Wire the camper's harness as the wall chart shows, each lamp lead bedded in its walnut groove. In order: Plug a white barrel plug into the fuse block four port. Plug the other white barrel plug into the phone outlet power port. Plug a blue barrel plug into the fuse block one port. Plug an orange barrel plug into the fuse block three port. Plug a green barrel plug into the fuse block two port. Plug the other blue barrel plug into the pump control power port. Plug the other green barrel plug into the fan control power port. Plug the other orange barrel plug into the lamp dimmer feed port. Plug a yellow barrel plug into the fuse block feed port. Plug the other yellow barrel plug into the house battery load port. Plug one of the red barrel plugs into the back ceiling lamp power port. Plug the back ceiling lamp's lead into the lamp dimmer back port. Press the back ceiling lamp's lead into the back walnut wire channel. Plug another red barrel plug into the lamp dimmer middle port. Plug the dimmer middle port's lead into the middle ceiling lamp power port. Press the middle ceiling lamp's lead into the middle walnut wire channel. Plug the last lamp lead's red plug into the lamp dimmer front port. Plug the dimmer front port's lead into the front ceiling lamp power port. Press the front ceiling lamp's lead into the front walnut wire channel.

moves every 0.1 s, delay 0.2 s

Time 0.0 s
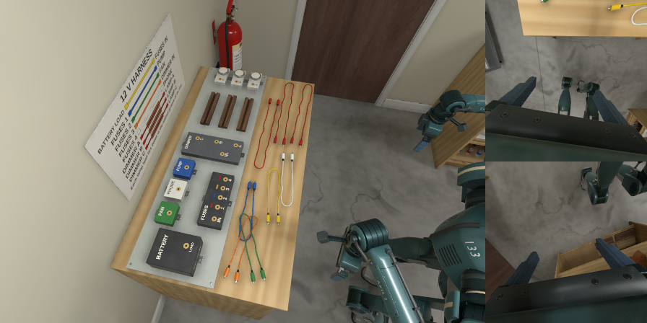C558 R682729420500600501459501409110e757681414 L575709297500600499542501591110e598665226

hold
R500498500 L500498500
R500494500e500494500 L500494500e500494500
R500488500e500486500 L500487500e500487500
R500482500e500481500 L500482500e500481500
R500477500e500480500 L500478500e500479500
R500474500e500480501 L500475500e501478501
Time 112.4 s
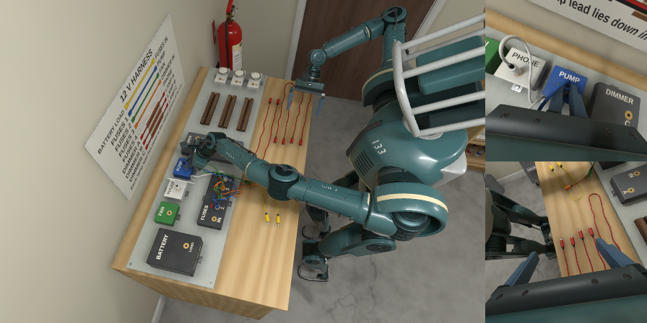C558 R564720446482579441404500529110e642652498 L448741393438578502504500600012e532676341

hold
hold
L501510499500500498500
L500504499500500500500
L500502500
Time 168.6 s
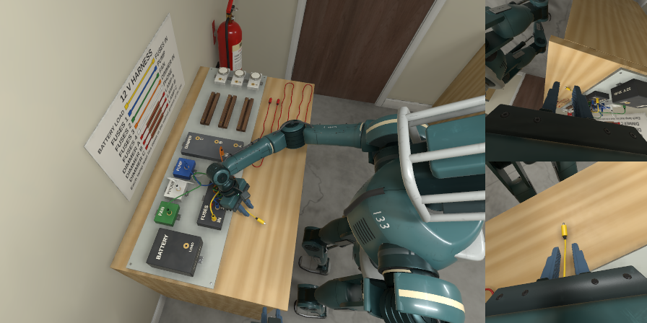C558 R510743346547585476455500410023e548694398 L525721263507579561401500512026e580667184

R523509489491506483500e506512498
R520513490493505486500e504508499
R512515494495503492500e503508498
R507515496497501496500
R503512498
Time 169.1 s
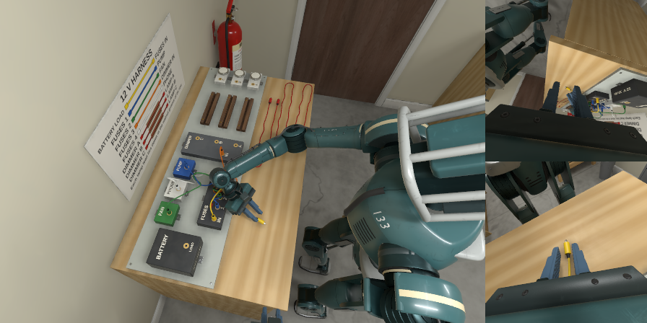C558 R519748342563568462448500415023e551700397 L525721263507579561401500512026e580667184

R502510499
R501507500
hold
hold
hold
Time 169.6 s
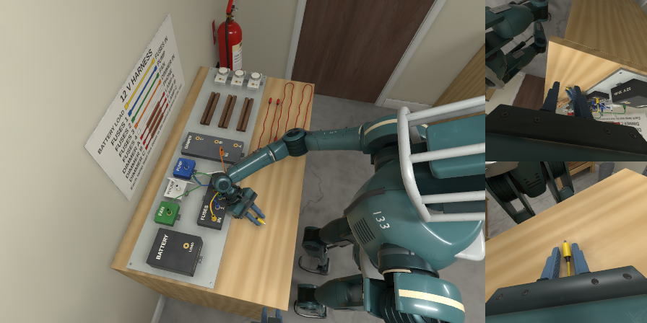C558 R521753341565564459447500415023e552703395 L525721263507579561401500512026e580667184

hold
hold
R500501500
R500500500501500500477
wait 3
R500498500
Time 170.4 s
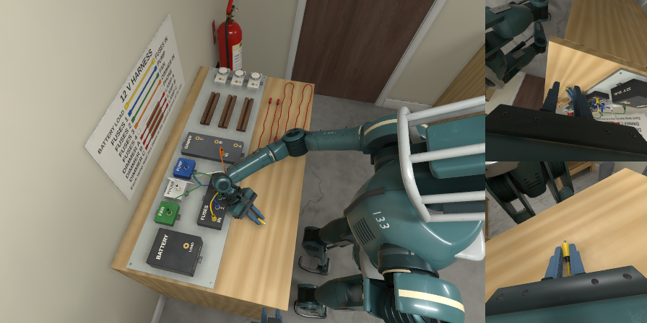C558 R521753341565564460447500415013e552703395 L525721263507579561401500512026e580667184

R500487500
R500473500
R498457500500500501500e496482514
R496448499500498503500e492471515
R486449495501494510500e487466505
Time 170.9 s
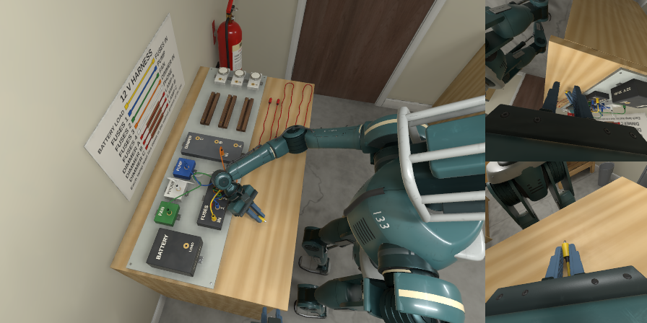C558 R521745340565565460447500415012e552701397 L525721263507579561401500512026e580667184

R476458490501491518500e484467494
R470473487502488523500
R466484486502487525500
R464489485502487525500
R464490486502488525500
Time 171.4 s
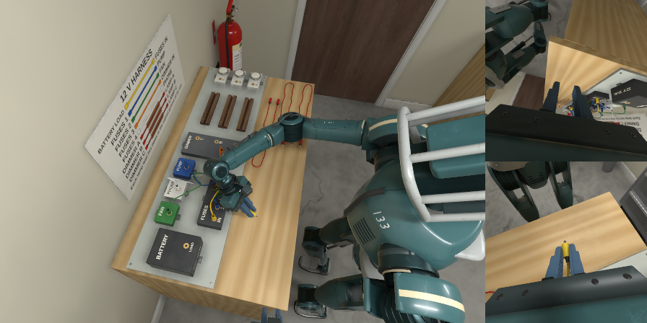C558 R510723336548582470463489408012e545685398 L525721263507579561401500512026e580667184

R465491486501488526500
R464490485501487527500
R463489484502487526500
R463489484502488526500
R463488484502487526500
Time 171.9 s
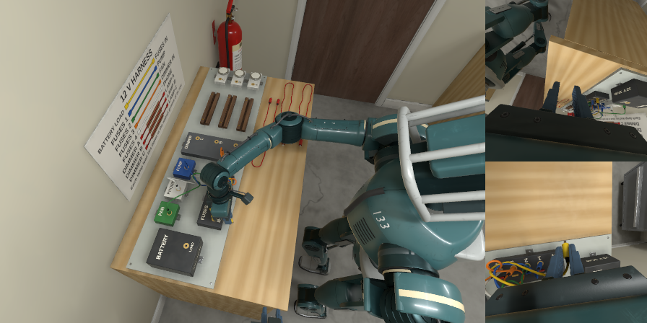C558 R490717328510598481494481402012e540675389 L525721263507579561401500512026e580667184

R464487484502487526500
R464488483501488526500
R464490483501487526500
R465499484502488524500
R467511484501490521500
